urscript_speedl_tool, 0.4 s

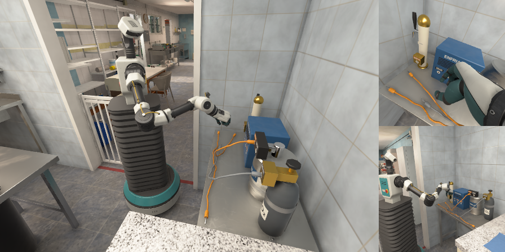R 206 495 919, 15 91 40, 99 -11 -12, 15, tips 15 26 124, 15 68 125, 7 44 74, -10 40 66, -21 39 60. Base. Camera 711, 0 49 87, 100 1 0

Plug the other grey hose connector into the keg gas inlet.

speedl(in_tool([-0.117, -0.046, 0.189, -0.07, 0.20, 0.56]), a=5)
rq_move(215)
set_thumb([0.000, 0.000, 0.000])
set_index([0.000, 0.000, 0.000])
set_middle([0.000, 0.000, 0.000])
set_ring([0.000, 0.000, 0.000])
set_little([0.000, 0.000, 0.000])
set_base([0.000, 0.000, 0.000])
